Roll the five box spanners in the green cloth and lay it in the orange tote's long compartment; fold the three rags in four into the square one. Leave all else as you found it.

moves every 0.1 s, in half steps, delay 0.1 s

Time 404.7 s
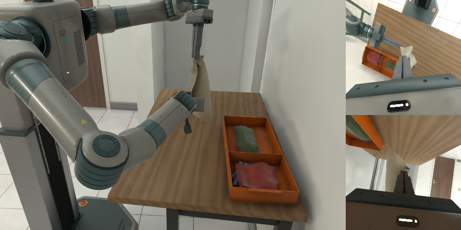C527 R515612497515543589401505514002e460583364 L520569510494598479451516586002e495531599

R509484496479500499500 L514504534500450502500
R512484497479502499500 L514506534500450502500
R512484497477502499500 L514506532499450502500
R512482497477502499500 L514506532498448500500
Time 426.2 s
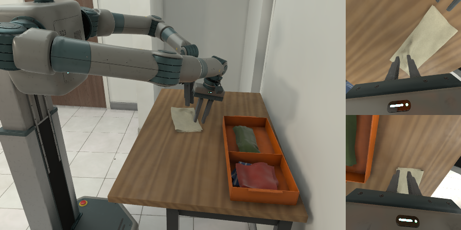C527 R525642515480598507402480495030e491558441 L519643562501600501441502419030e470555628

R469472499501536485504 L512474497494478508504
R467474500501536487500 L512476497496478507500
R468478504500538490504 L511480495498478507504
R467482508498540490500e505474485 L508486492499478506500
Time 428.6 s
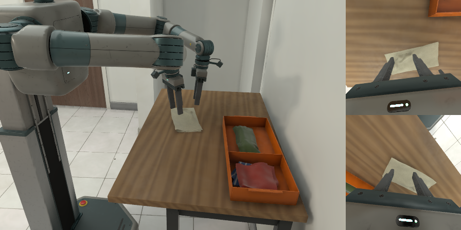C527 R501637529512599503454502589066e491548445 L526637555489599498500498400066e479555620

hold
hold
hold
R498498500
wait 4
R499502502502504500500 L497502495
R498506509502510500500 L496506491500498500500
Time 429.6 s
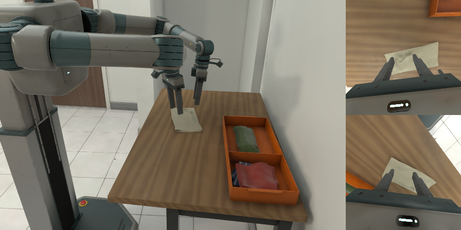C527 R501637530511599503454502589066e491548445 L526637555489599498500498400066e479555620

R498514519502516500500 L492512485
R498518527502522500500 L491516480502496501500
R498524533502528500500 L488522476502496501500e516508480
R499526537502532500500 L487526472502496501500
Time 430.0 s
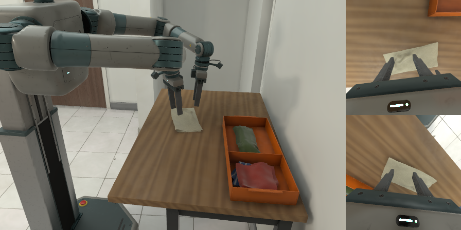C527 R501639533512599503462501593066e490551449 L525639553488599498502499400066e480557618

R498528542501534498500 L487528470502496501500
R498528542501534498500 L486528468500496502500
R498530542501534498500 L486530468500496502500
R499534539501534498500 L487532472500496502500
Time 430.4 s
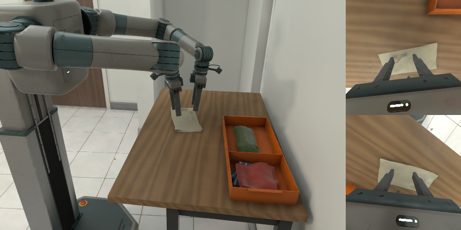C527 R501644539513599502480501598066e488555457 L523644549487599499504500400066e482559615

R501542531501526498500 L485540479
R505546519501518498500 L484546485
R506544507 L486544491500498500500
R504538501 L488538495
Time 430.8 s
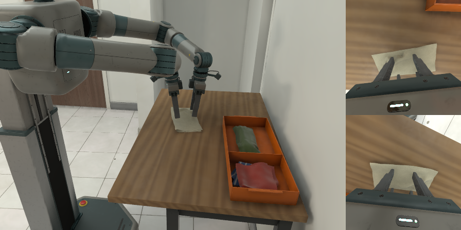C527 R502651544513599500493501600066e485561463 L522650546486599499505500400066e483563613

R502524500502500500500 L493524498
hold
hold
hold
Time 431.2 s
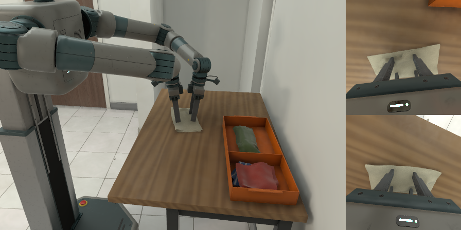C527 R503655545513599501494500600066e485563463 L521655546486599499506500400066e483564613

hold
L498500499
R500502498 L496502499
R500504498 L496504499
R500508498 L496506499
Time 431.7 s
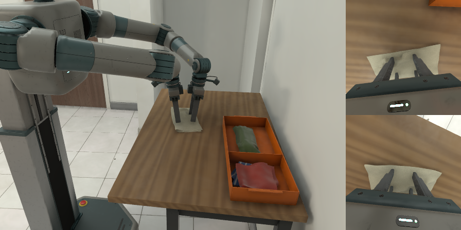C527 R503655545513599501494500600066e484563463 L521655546486599499506500400066e482565613

R500508498500500500494 L498506499502500500494
L498508499
R500506498
hold
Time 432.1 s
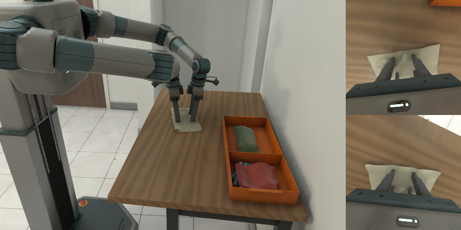C527 R503655545513599501494500600060e484563463 L520655546487599499506500400060e483565613

R500504498500500500495 L498506500500500500495
hold
hold
R500506498 L496504501
R500506498500500498494 L496504501500500502494
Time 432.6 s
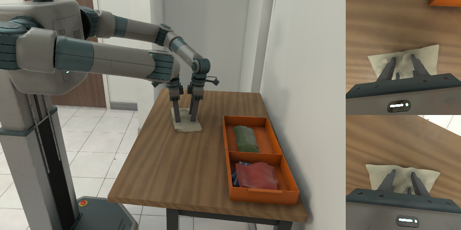C527 R503655545513599501494500600056e484564463 L520655545487599499506500400055e482565613

hold
R499504496
hold
R499504496500500500495 L498506500502500500495
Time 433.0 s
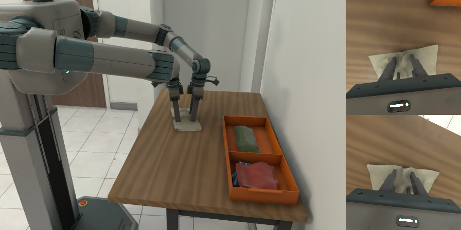C527 R503655545514599501494500600050e484563463 L520655546487599499506500400050e482565613

hold
hold
L498504500
R498506499500500500495 L498504500500500502495
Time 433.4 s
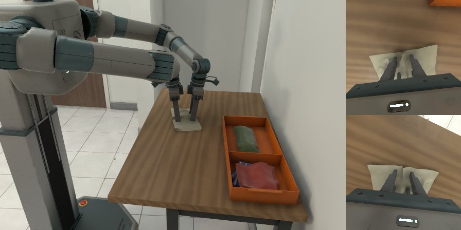C527 R503655545514599501494500600045e484564463 L520655546487599499506500400045e482565613

hold
hold
hold
R498504499500500500494 L496506501502500500494
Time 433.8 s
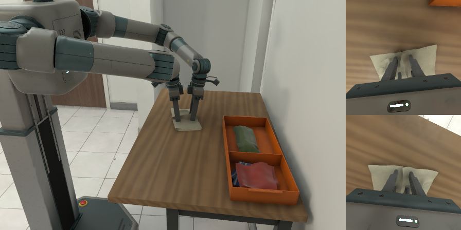C527 R503655545513599501494500600041e484564463 L521655546486599499506500400040e483565613

hold
hold
R499506496
R499506496500500500494 L498504500500500500495
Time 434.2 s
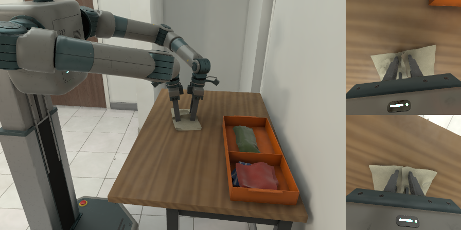C527 R503655545513599501494500600035e484564463 L521655546487599499506500400035e483565613

hold
hold
R500504498 L496506501
R500504498500500500495 L496506501500500502494
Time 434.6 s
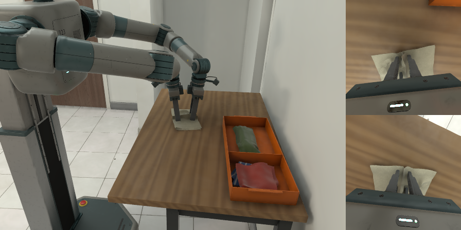C527 R503655545513599501494500600029e484564463 L521655546487599499506500400030e482565613

hold
R498506499
hold
R498506499500500498494 L498504500502500500494
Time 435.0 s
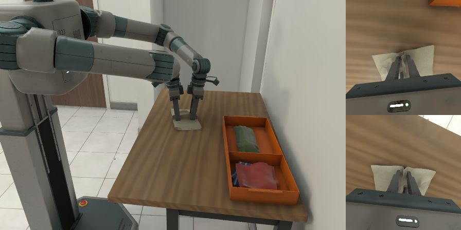C527 R503655545513599501494500600025e484564463 L520655546487599499506500400024e482565613

hold
L498506500
R497504497
R497504497500500500495 L498506500500500502495
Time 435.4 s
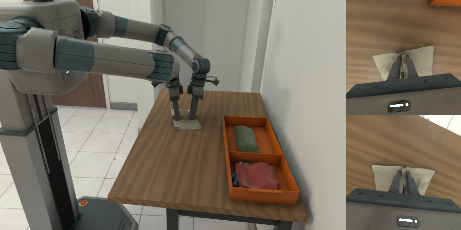C527 R503655545514599501494500600019e484564463 L520655546487599499506500400019e482565613

hold
R500506498
hold
R500506498500500500493 L496504501502500500493
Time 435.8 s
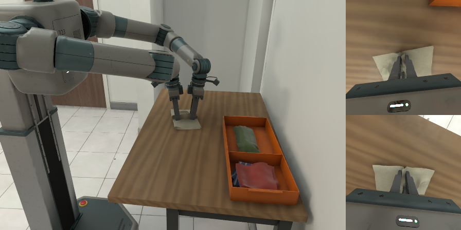C527 R503655545514599501494500600015e484564463 L521655546486599499506500400015e482565613

R500506498500500500493 L496506501502500500493
R497504497500500500495 L496506501502500500495
hold
R497506497
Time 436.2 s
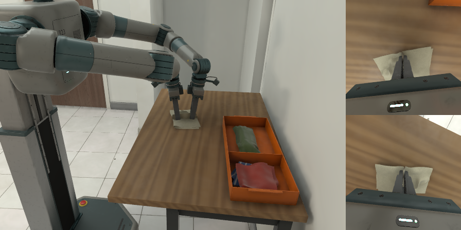C527 R503655545514599501494500600004e484564463 L521655545487599499506500400004e482565613

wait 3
R499498496 L498496499
R499488494499500502500 L498486499500500502500
R498468492 L497466495500498502500
R498446490 L498444492
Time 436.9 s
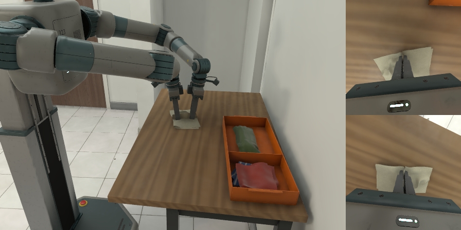C527 R503655544513599501494500600004e485563462 L520655546486599500506500400004e483564613

R497426488500498500500 L497426488
R498416484 L497414486500498500500
R500410484500496500500e516442482 L499410486500496500500
R500410482500496500500 L500408484
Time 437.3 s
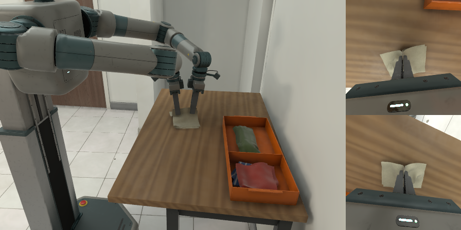C527 R503644543513599501493500600004e487556459 L520644544486599499507500400004e483559614

R503412477500494500500 L502412481500492500500
R503418468498490500500 L504416472498490500500
R508428455496486501500 L504428464498486500500
R510440446496482501500 L508440457496482501500
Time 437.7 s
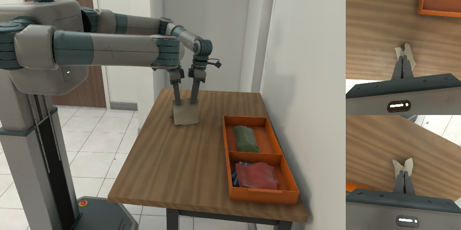C527 R504631539513599501490500599004e490547454 L521630541487599498511500401004e485554613

R514454437496480499500 L511456450496480501500
R515466433496476499500 L514466447496476499500
R516474430494476499500 L514476445496476499500e522492472
R516480428494474499500 L511478444495474497500
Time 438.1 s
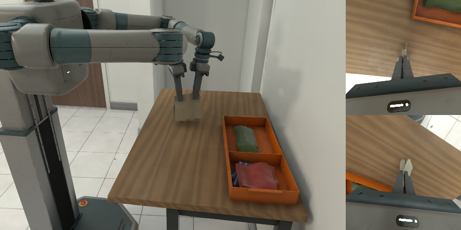C527 R506624530514599500478503598004e492542444 L523624534487599495522498402004e488552609

R516482428494476499500e508476440 L511480444493474498500
R516482428496474499500e506478439 L511480444493474498500
R516482428495476497500 L513480443493474498500
R518482430495474497500 L513482443495476497500
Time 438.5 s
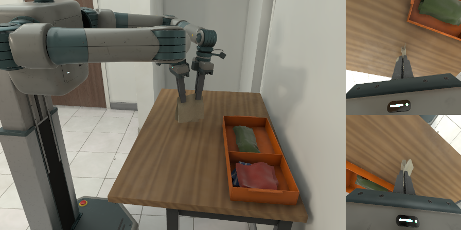C527 R509621519514599499465505594004e493539434 L525621525489599490535494407004e491552605

R518480430493474498500 L513482443495476497500
R518480430494474499500 L511482444495476497500
R518480430494476499500 L511482444495474497500
R518482430495476497500 L509482442495474497500
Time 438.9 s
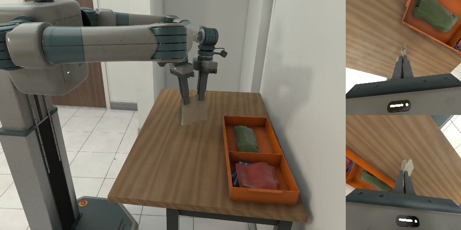C527 R512618508516599499453509588004e493536424 L528618517492599486547492412004e494551601

R518482430495476497500 L509480442495474497500
R518482430495474497500 L509480442495476497500
R519482432495476497500 L510482446495476497500
R516484439495478497500e492480448 L509484451495478497500
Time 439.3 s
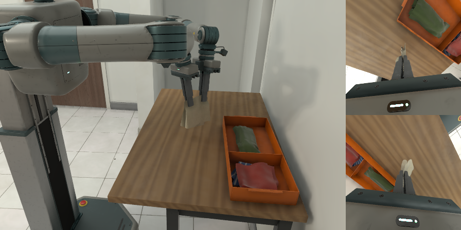C527 R515616497517598498442511581004e492534414 L529615508495598483558489420004e497551596

R513486450497482497500e492482459 L507486459497482497500
R510488463498486499500e494490465 L505488468497486497500
R505492476e496498476 L501492479
Re498500490
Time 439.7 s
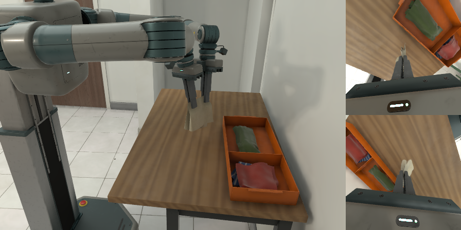C527 R518614490519598499435514574004e491531408 L531614502498598481566486426004e498551593

R499498494 L499498496500498500500
L498500499
hold
hold
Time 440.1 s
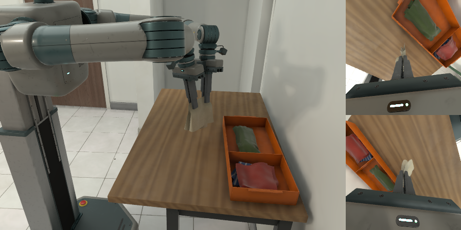C527 R518614489519598498434514574004e491531408 L531614501499598480567486427004e498551592

hold
hold
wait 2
R501498487499496496500 L502496489500496498500
R507496476499492494500 L505494476499494496500
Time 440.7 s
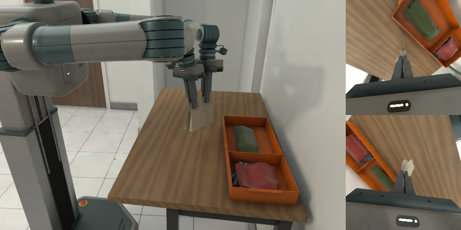C527 R518614489519598498434514574004e491531408 L531614501499598480567486427004e498551592

R515494457496486493500 L511494460497488495500
R521492442496484493500 L514492447496486493500
R526492428494480493500 L520492436494480491500
R532490418494478493500 L522490427494478491500
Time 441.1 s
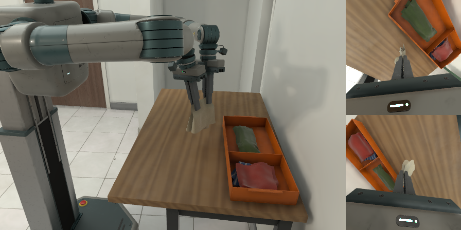C527 R521613481523597498429518568004e489530401 L533613494503598479571483432004e500552588

R533490414492476492500 L523490423491476490500
R534490412491476490500 L523490423491476490500
R534490412491476490500e474488432 L524490420491476490500
R534490412491476490500e471488431 L524490420493476489500
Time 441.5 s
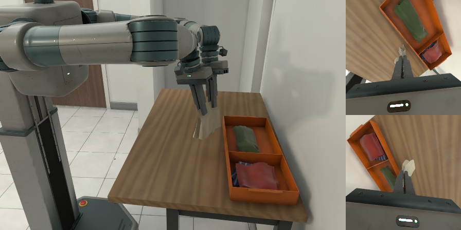C527 R527612468528596497422524557004e485528390 L537612482511596475578477442004e503552579

R535490414493476489500e469490431 L524490420493476489500
R537490413493476489500 L525490422493476489500
R539492415493476489500 L527490424493476487500
R544492418493478489500 L531490425493476487500
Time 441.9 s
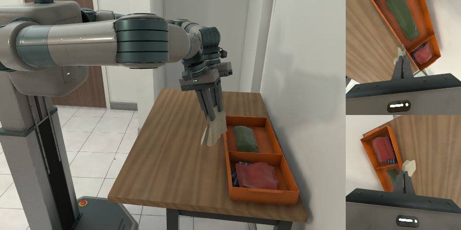C527 R533611455533594498416530546004e480527379 L541610470519595474584471454004e506552569

R551492420493478487500 L538492427495476487500
R556492423495478487500 L545492430495478487500
R563494427494480485500 L552494432494480485500
R568496430495480487500e477508462 L557496437494480485500
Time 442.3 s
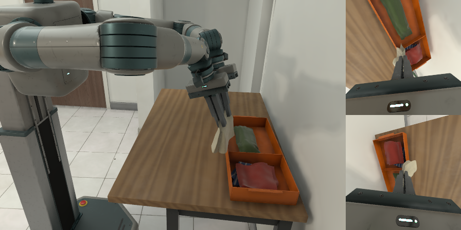C527 R542610442539592499414537535004e475528370 L548609458528592474586464465004e508553558

R573498437494482485500e483508473 L564498441494482485500e505500433
R579498442494482485500 L570498448494482485500
R584498449496484484500 L577498453494484485500
R587500452496486484500 L578500457496484484500
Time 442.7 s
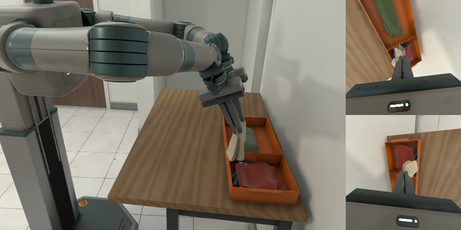C527 R554610433546589501414544525004e473529366 L559610449537589475586457474004e508552548

R592500455496488484500 L583500460496486482500
R593500457496488484500 L583502462496486482500
R593500459496488484500e511520514 L586502463496488482500
R592500462496488484500 L584502464496488484500
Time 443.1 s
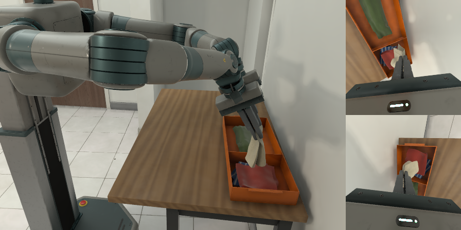C527 R568610425552586503416550518004e473532366 L572610443546586476584450481004e508553537

R588500463496488484500 L580500466496488484500
R578500467496488484500 L573500468497488486500
R565500472499490486500 L560500475499490486500
R551498480 L547500483
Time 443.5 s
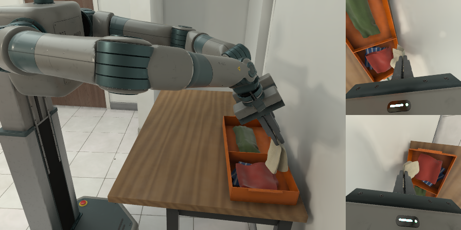C527 R582611419558582505419557512004e474535368 L584611437553582478582444487004e506554526

R530496489 L529498491500496492500
R514496497499498496500
hold
R499498502
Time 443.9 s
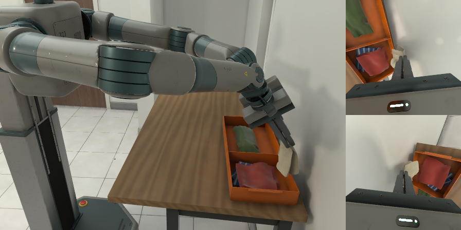C527 R586611418560580506420559511004e475537369 L588611435556580479580441488004e505554522

hold
hold
hold
hold
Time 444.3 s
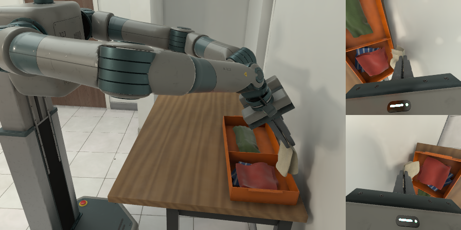C527 R586611418560580506420559511004e475537369 L588611435556580479580441488004e505554522

hold
hold
hold
R502496501 L502496501498496499500
R510496498498498499500 L508496500
